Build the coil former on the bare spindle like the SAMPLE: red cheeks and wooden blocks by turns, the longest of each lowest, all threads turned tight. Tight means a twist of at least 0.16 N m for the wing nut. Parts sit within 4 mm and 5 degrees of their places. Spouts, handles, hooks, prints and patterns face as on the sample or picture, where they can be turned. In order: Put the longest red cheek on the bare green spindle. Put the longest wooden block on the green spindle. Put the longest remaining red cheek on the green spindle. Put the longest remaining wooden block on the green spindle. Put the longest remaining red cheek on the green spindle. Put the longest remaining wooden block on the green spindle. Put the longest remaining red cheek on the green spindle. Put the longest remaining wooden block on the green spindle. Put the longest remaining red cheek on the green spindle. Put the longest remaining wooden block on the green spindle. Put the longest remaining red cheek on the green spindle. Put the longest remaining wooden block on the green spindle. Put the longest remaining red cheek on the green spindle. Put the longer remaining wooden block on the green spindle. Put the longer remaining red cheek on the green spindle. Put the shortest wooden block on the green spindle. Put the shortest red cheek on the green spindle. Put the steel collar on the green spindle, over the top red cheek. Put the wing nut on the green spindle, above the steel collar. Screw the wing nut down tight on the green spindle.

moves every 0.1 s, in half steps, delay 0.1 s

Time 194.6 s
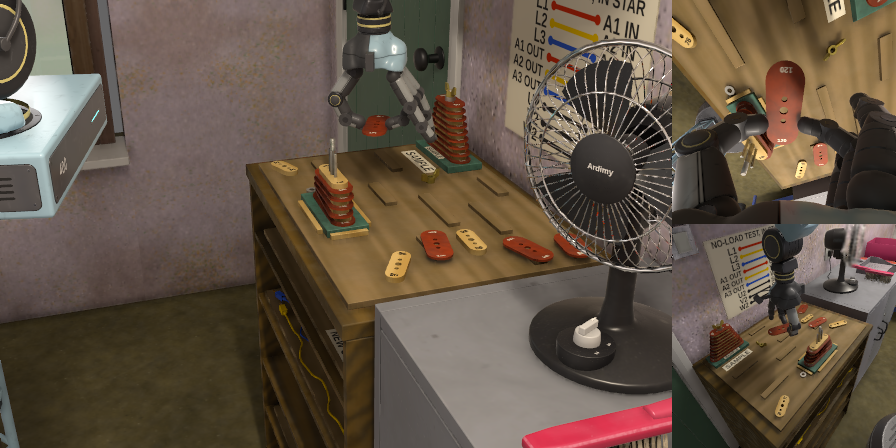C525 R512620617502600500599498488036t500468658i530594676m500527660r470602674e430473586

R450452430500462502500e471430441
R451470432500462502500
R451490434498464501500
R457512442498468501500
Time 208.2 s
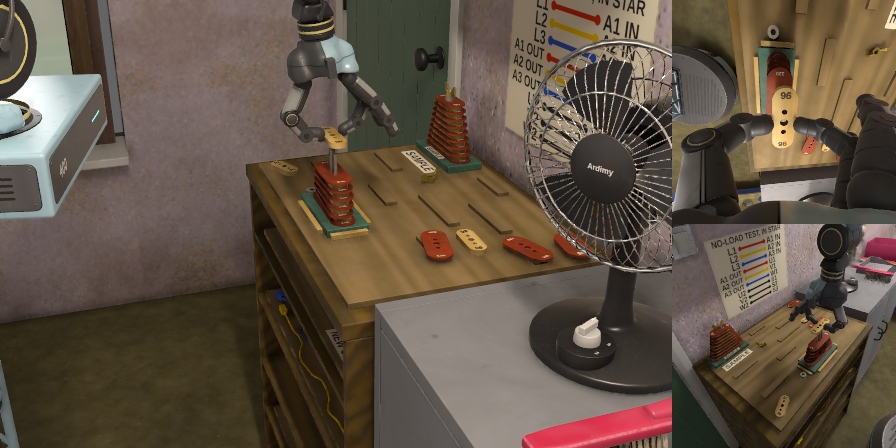C525 R494621599512599503595488530023t500475658i530601674m500522660r470601674e424458571

R500512498
R500512500
R500512500
R500512500
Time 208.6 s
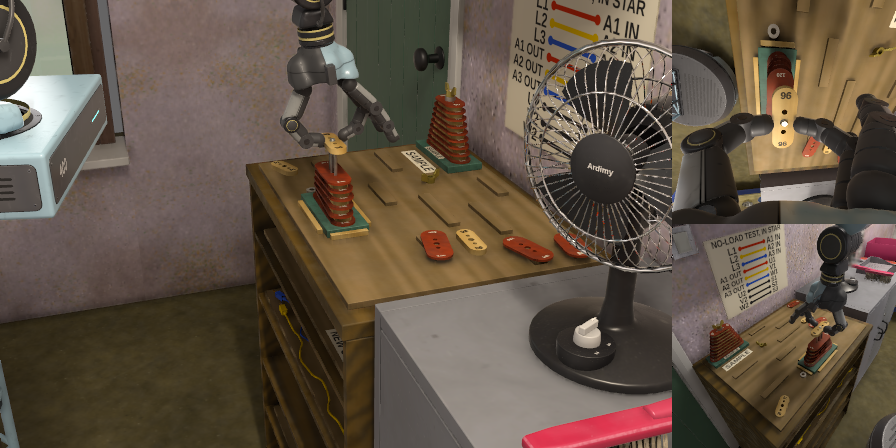C525 R494623599512599503595488530023t500475658i530601674m500522660r470601674e425459572

R500510500
R500506500
hold
hold
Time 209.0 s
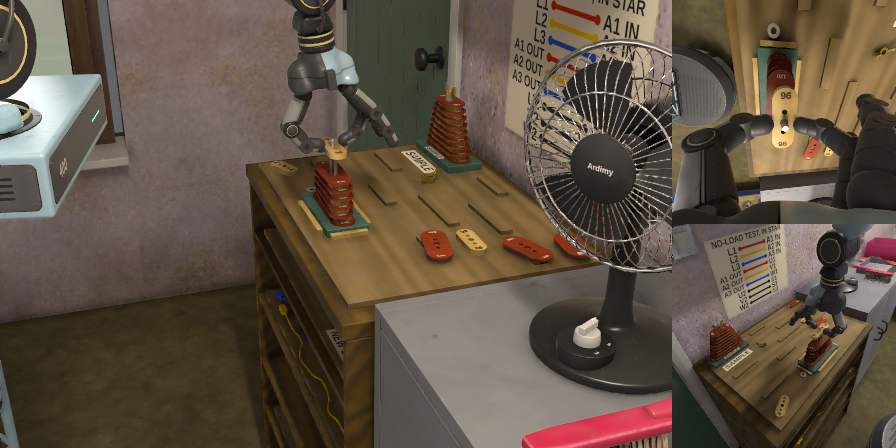C525 R495625599512599503595488530023t500475658i530601674m500522660r470601674e426460573

hold
R499510498
R499522498
R500538500
R500544500
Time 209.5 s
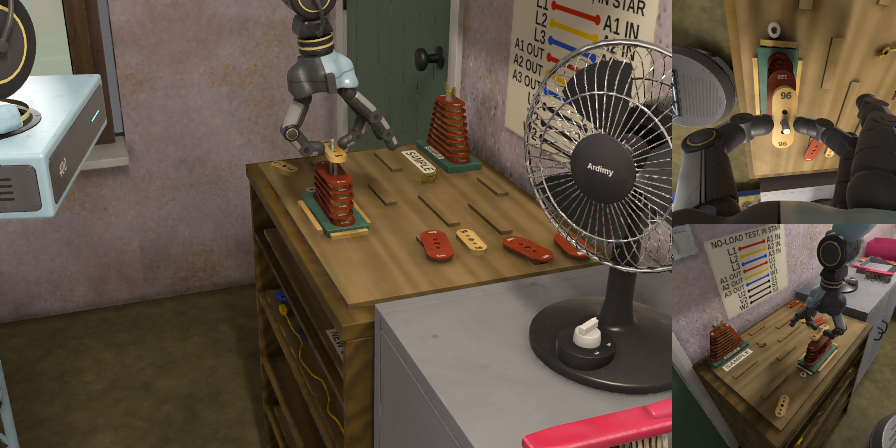C525 R494628599512599503595488530023t500475658i530601674m500522660r470601674e429462574

R500536500
R500522498t500502499i500499500m500496499
R500508500t500501500i500499500m500499500
Rt500499500i500501500m500501500
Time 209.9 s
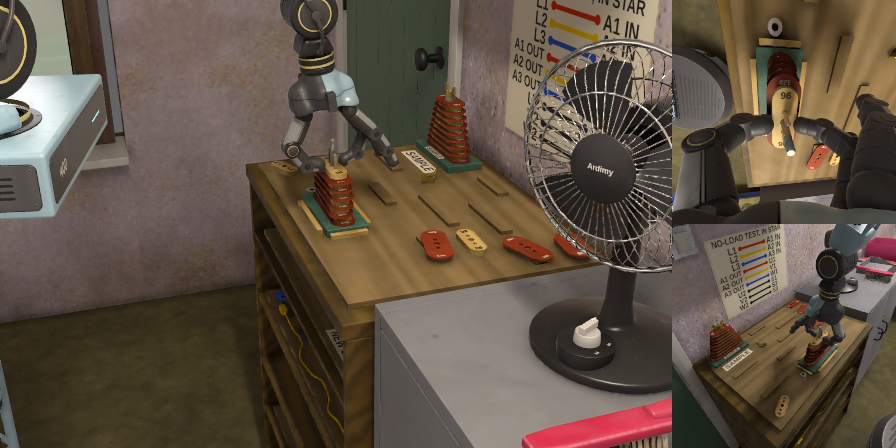C525 R495635599512599503595488530023t500475658i530601674m500522660r470601674e432465576

Ri500501500
Rt500498500m500501500
Rt500498500m500502500
Rt500496500m500504500
Rt500496500i500509494m500505500r500510494
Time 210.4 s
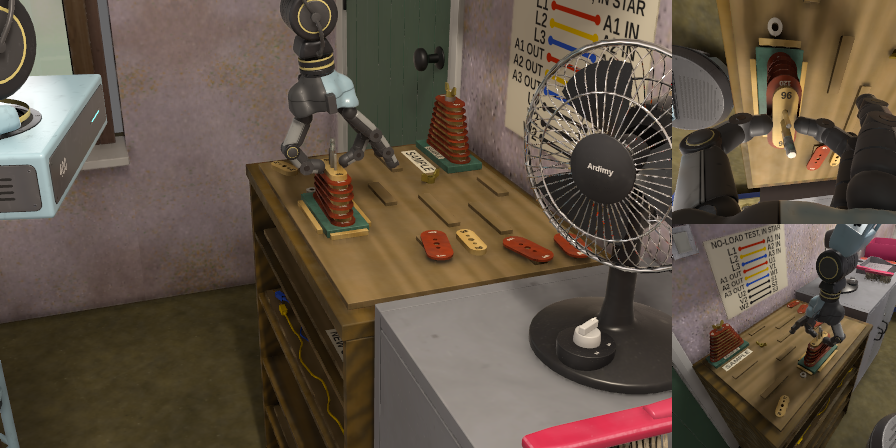C525 R494635599512599503595488530026t500474658i530601674m500523660r470601674e432465576

Ri500514491r500516490
Ri500515490r500516489
Ri500514489r500514490
Ri500510492r500510493
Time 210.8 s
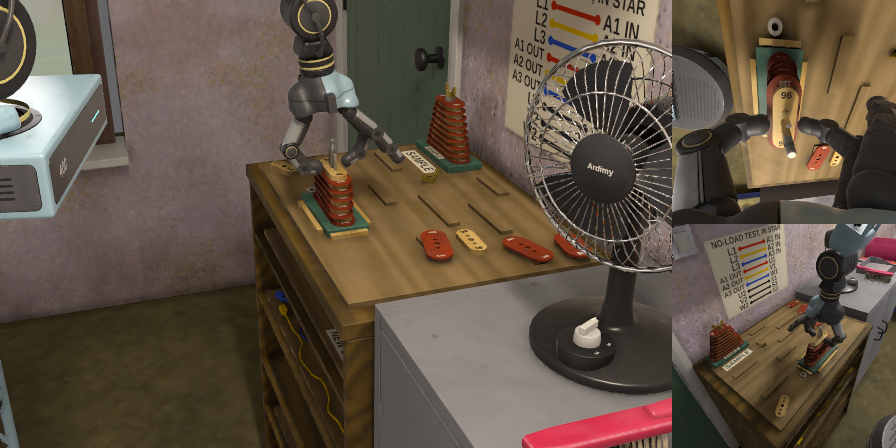C525 R494635599512599503595488530034t500470657i530615665m500528660r470616664e432465576

Ri500507494r500506495
Ri500504497r500502498
Rr500502498
Rr500505496
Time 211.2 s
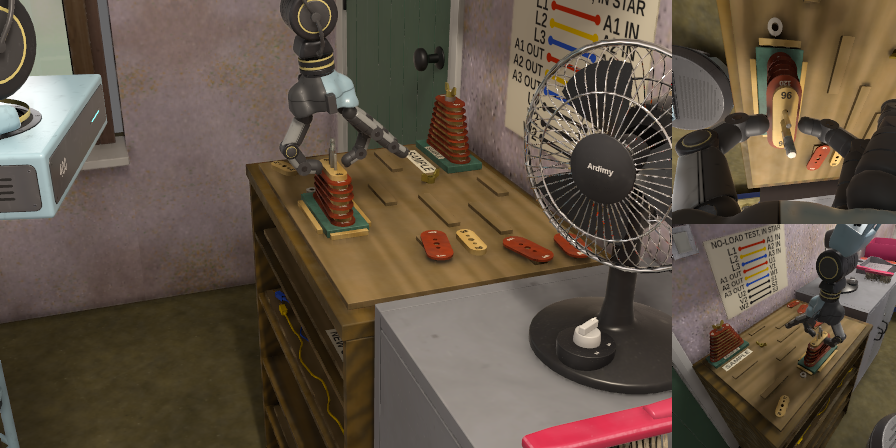C525 R494635599512599503595488530035t500470658i530624658m500528660r470621660e432465576

hold
Rt500499501m500502500r500502498
R500490498t500495500m500505500
R503476495t500495500m500505500
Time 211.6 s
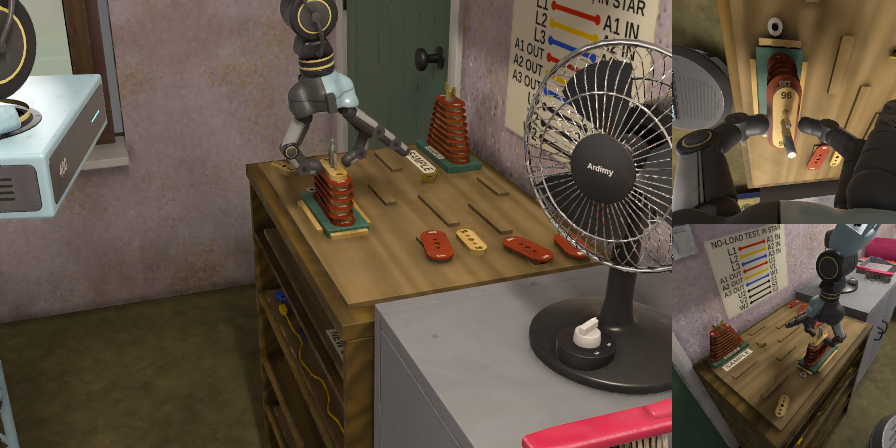C525 R494635599512599503595488530037t500469658i530625657m500529660r470625657e432465575

R508454485500502500500
R517442473500504500500
R530444456500506502500
R542456440500508502500e504478466
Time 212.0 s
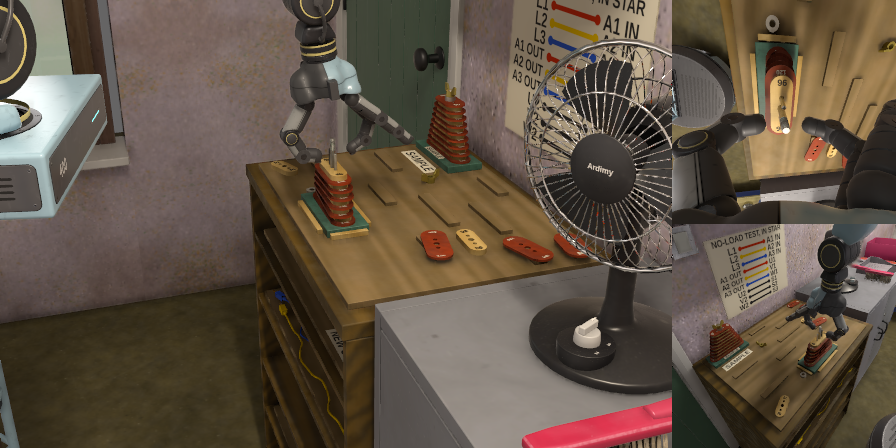C525 R496627596512599503595488529045t500465658i530625657m500533660r470624657e429460572

R555480429500510502500e526492469
R562502425500512502500e547506477
R570528427500512502500e566524484
R572544434500512502500e577536488
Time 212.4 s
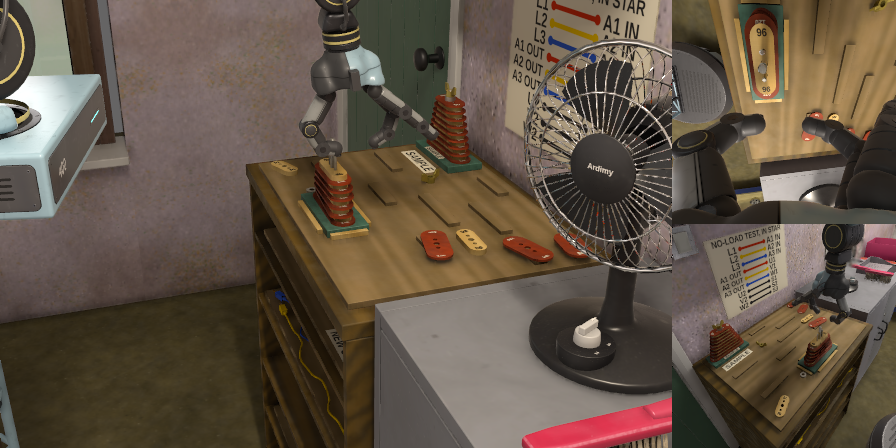C525 R506622583511599503597489522045t500465658i530625657m500533660r470624657e434458565

R570558441500512502500
R571566448500510500500
R569572453500510500500
R568572459500510500500
